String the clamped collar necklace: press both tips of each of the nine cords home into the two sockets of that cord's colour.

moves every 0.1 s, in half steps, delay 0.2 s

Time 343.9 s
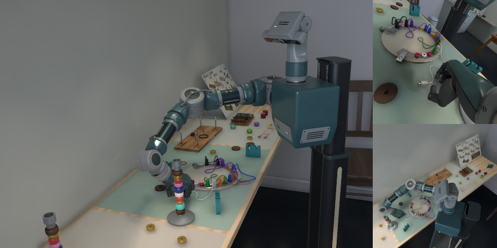C518 R484671559496596526598499518010t518529606i518565608m506544574r490540566l478539559e501594601

R502502504493476501500e500490500
R501506507487454499500
R501510510486450497500
R501512507489460496500
R502516505492478498500
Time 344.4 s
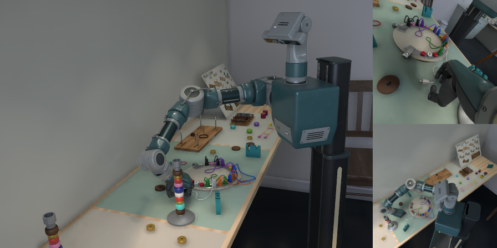C518 R484672559492598519593500537010t518529606i518565608m506544574r490540566l478539559e500592601

R502514501
R503510499
hold
hold
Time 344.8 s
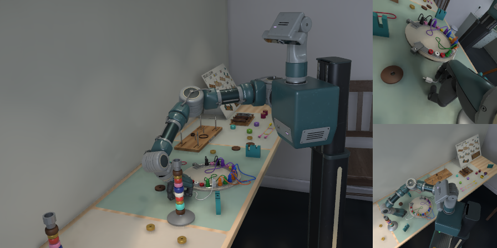C518 R484675560492599513587501550010t518529606i518564607m506544574r490540566l478539559e500593603

R502500497t500504500i500496500
R503498495501500498500
R505498496t500504500
Ri501496500
R504500500t500502500i501496500
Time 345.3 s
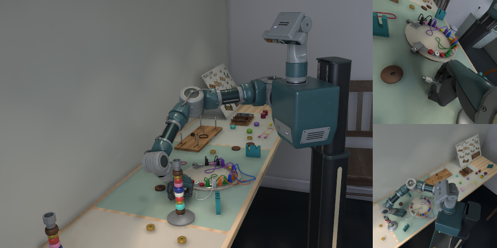C518 R484675560492599513587500550006t518532606i518562607m506544574r490540566l478539559e500593603

R504502500t500502500i501496500
Rt500503500i500496500
R503502499i500496500
Rt500502500i500496500
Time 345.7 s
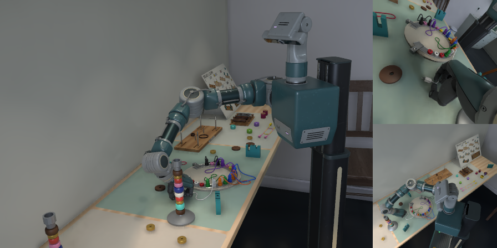C518 R484675560493599514587499550001t518535606i519558607m506544574r490540566l478539559e500594603

Rt499503500i500496500
Rt500503500i501496500
Rt500503501i501496500
Rt500503500i500496499
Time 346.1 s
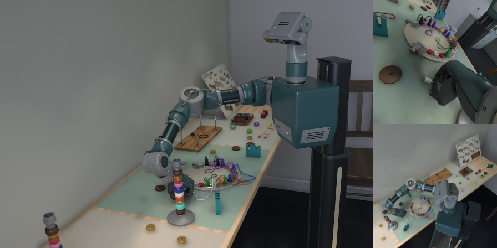C518 R485675560493599514587499550000t517539606i519553608m506544574r490540566l478539559e500594603

R501494498t500504500i500495499e498492499
R503482499496500500500t500500499i500499499e497486505
R503468499492502498500t501510494i502490493m500500498r500500499l501500499e497480517
R503458502490504494500t503518488i504483487m500500497r500500497l501500497e497480526
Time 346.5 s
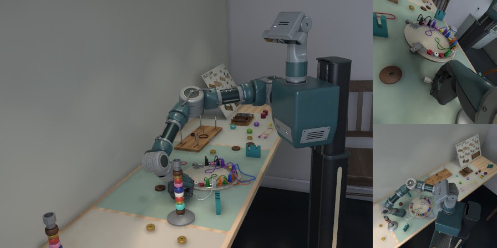C518 R484674560493599513587500549000t517539607i519552609m506544574r490540566l478539559e500593603

R504450505484510491500t502515491i503486490m500500497e496476539
R508450507476516489500t501513492i502488491m500500497r500500497l501500497
R509456508470526488500t502514491i503487490m500500497r500500497l501500498
R510466510468532487500m500500497l500500498
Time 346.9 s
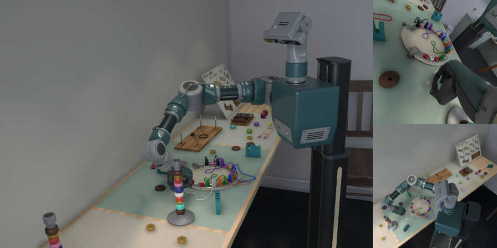C518 R485665560498600504589500545000t518540606i519551608m506544571r490540563l479539557e499588608

R512474511465540489500t502513492i503487491m500500497r500500497l500500498
R515482513459544491500t502514491m500500497l500500498e514510614
R516486516457546494500t502516489i503485488m500500497r500501497l500501498e523514621
R516486516456546496500t503519487i504483486m500500497l500501498e532520619
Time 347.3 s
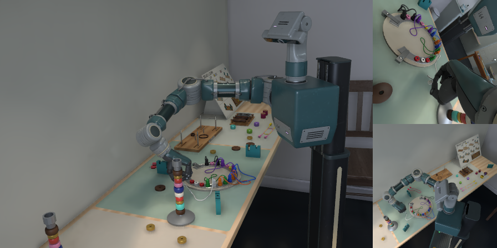C518 R487659561504598479598501522000t518540607i519551608m507544567r490540560l479539554e499587626

R517486514456546500500t504521485i505481484m500500497r500501498
R519486515457546503500t504523483i505479482m500501498r500501498l500501499
R520488518459544507500t504525480i506477479l500501499
R524494523465540510500r500501499l500501499
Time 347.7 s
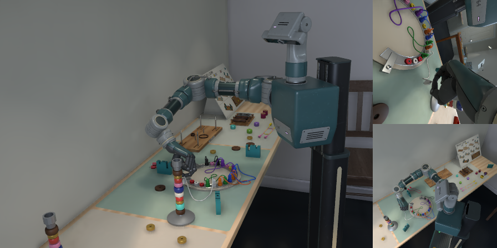C518 R490656564494587451599501488000t518541606i519551608m507544564r490541557l478540552e505591651

R527500529472532509500t504522483i505479482r499501499
R530504533477526508500m500501499e563512572
R531508534484518507500t503518487i504482486m500501498r500501499l500501499e558506560
R530508533490510506500t502514491i503486490r500501498
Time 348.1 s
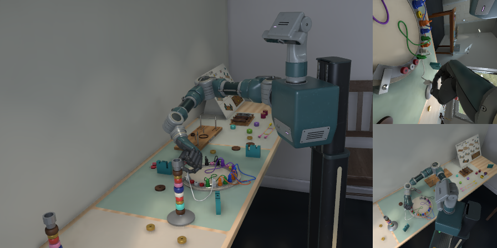C518 R494654568474572436593500462000t518541606i519551608m507545563r490542556l478542551e518596673

R525510528495504502500t502512492i503488491r500501499
R520510521m500500501
R512506511500500500500
Rr500500501l501499501
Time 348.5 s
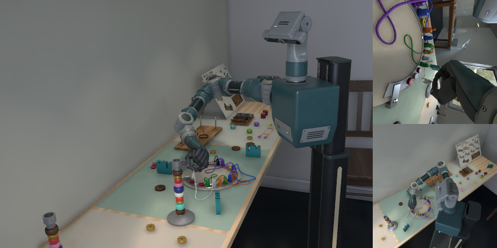C518 R499656575467567433590500455000t517541607i519551608m507546561r490543555l478543550e528598683

R503500499
hold
hold
hold
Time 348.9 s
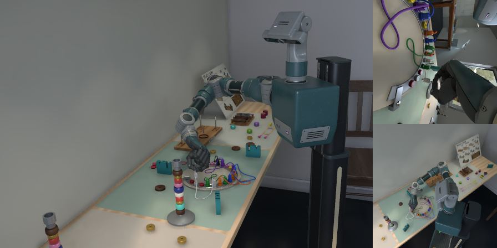C518 R500656576467567433590500456000t517541606i519551608m507546562r490543556l478542551e530598684

hold
R502504501
R502510501502500501500
R501510498
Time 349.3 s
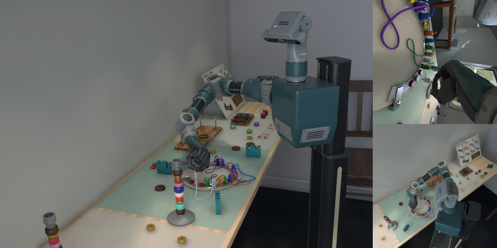C518 R500657576467567433590500456000t517541606i519551608m507546562r490543556l478542551e530598684

R502508497
R502506497
R502506497
R503506495
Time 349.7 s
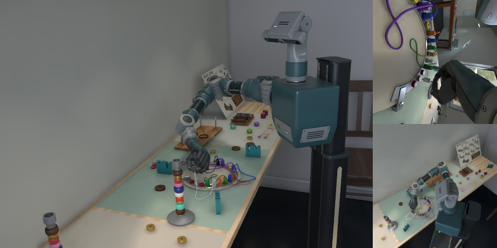C518 R500659576467567434590500456000t517541606i519551608m507546562r490543556l478542551e529599684

R503506495
R502504497
R502504497
R502510497
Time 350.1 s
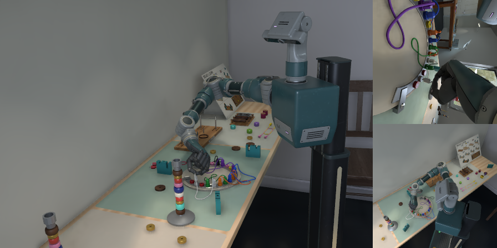C518 R500660576467567434590500456000t517541606i519551608m507546562r490543556l478542551e529599683

R499516497
R498516499
R501514498t502515490i503485489
R504510498500500500500t503518488i504483487
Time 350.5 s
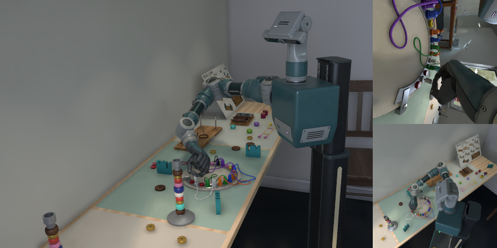C518 R500662575467567434590500456000t517540606i519551608m507546562r490543556l478542551e528600683

Rt503520486i504481485
Rt504522484i505480483
R504508500t504524482i505478481
Rt505525481i506477480
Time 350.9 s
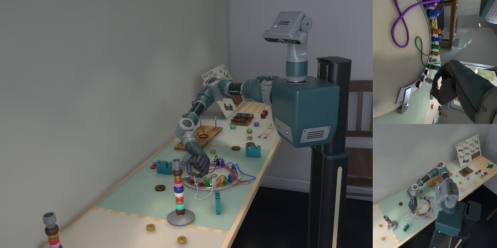C518 R499662575467567434590501455000t517541606i519551608m507546562r490543556l478542551e528601683

R510510499
R513510498
R510512499
R504512500
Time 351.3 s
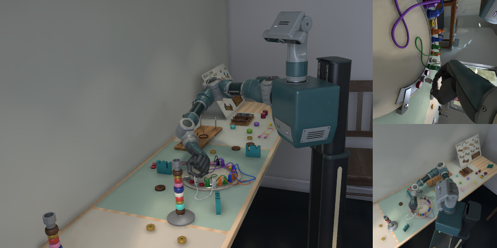C518 R500663575467567434590501456000t517541606i519551608m507546562r490543556l478542551e528601683

hold
hold
hold
R500512500
hold
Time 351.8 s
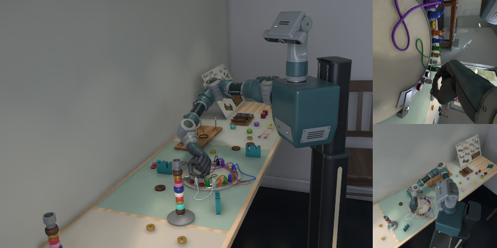C518 R501663575467567434590500456000t517541606i519551608m507546562r490543556l478542551e529601683

R501510498
R503504499
R502494501
R502486501e504492505
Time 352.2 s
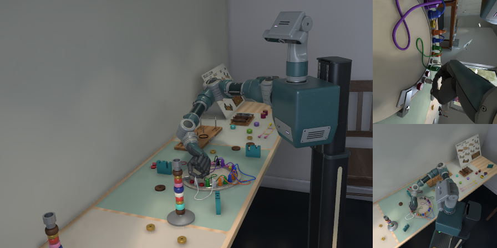C518 R501663575467567434590501456000t517541606i519551608m507546562r490543556l478542551e528601683

R502488501t505525480i506477479e502490504
Rt505524481i506478480
Rt504520485i505481484m500500499r500501499l500501499
Rt503516489i504484488r500501498
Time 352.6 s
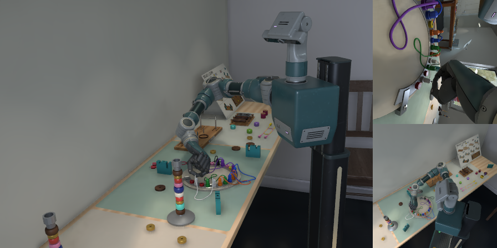C518 R500662576467567434590500456000t517541607i519551608m507546562r490543556l478542551e529600683

Rt502513492i503487491
Rr499500500
Rm500500501
Rt502513492r500500501l500499501
Rt502507495i502493494m500500502r500499502l501498502
R503500499t501497499i500505498m500499505r500499503l501497506
Rt500490500i498513499m500498510r500498509
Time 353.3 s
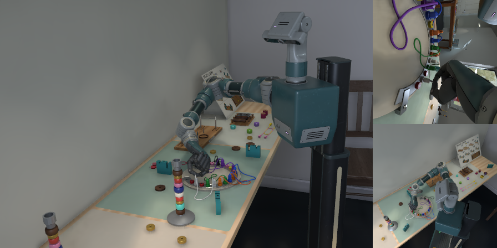C518 R500661576467567434590500456000t517541607i519551609m507546562r490543555l478542550e529600683

R503498499t500488502i498513500m500499506r500498505l501499507
R503490499t500491502i499509501r500499503
R500480500t500497499m500500502r500500502l501499502
R497474501503508499500m499500504r500500502l500500501
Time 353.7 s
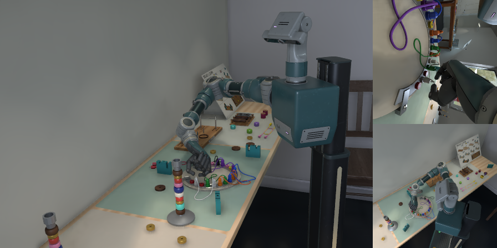C518 R500661576467567434590500456008t518531608i518563608m507544570r490541563l479539558e529600683

R495472502504516498500r500500502
R490472506506526497500m500500502r500500502
R483474509507534495500
R477482512509544492500e514470512
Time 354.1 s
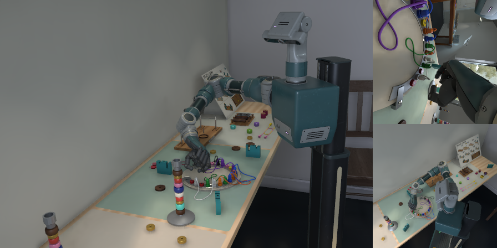C518 R498656577461569439584500446010t518530606i518565608m506544574r490541565l478539559e531596685

R474492513510552490500
R472498514510556487500
R474500513508556486500
R477500512505552487500
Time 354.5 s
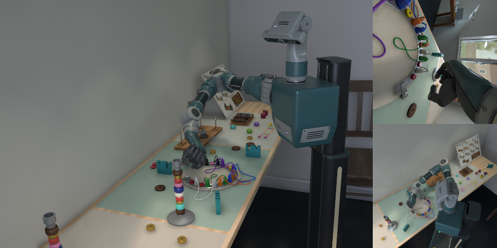C518 R493654580450575458565501424010t518529606i518565608m506544574r490541566l479539559e533592687

R477500512505550487500e498490496
R474500513505552487500e498514499
R471502516504556484500
R470500517500560484500
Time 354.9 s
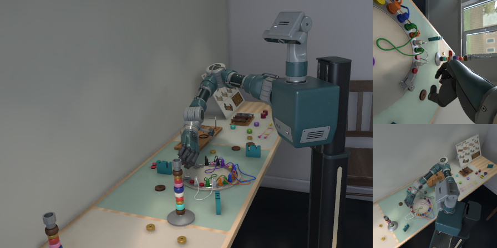C518 R487654584446582481533500406010t518529606i518565608m506544574r490541566l479539559e532586686

R470502517498562483500
R470502517498562483500
R467500518496562482500
R467500518494562483500
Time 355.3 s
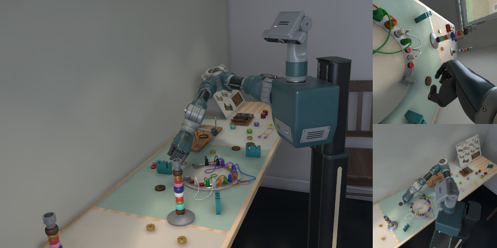C518 R481655589453588504491500400010t518529606i518565608m506544574r490541566l479539559e531590685

R469502519493562484500
R470502520492562486500e481502485
R473500519489562487500
R476500523486562488500
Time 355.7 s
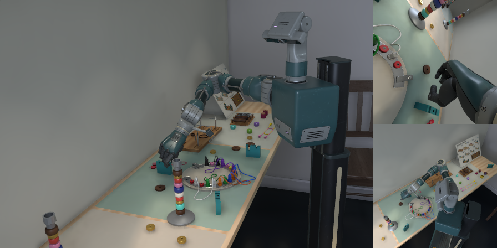C518 R474656594469593519449500414010t518529606i518565608m506544574r490541566l479539559e527592682

R481502526486562488500
R483502530485562489500
R488502533484560491500
R492502535485560494500e502500504
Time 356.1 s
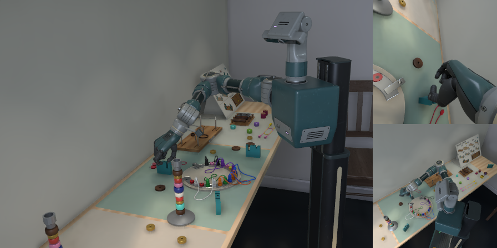C518 R469656599487597520417500444010t518529606i518565608m506544574r490541566l479539559e524593680

R495502536484562496500
R495500536483562497500
R497502537482560499500
R497502537483560502500
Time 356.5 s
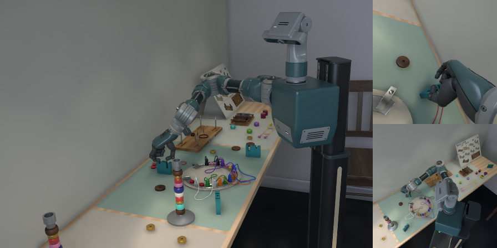C518 R468657606498599512401500485010t518529606i518565608m506544574r490541566l479539559e525594680

R498502536482560504500
R496502535484562505500
R496502535483562506500e502502501
R496502535484560507500
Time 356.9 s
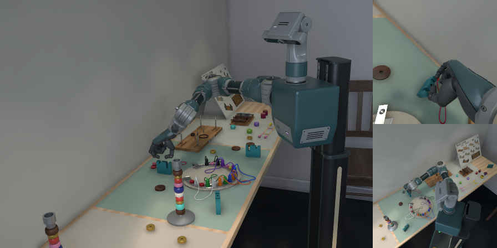C518 R467658613499600499404499528010t518529606i518565608m506544574r490541566l479539559e526596681

R497502537485560510500
R498504536487562511500
R498502536488562514500
R497504533490560513500
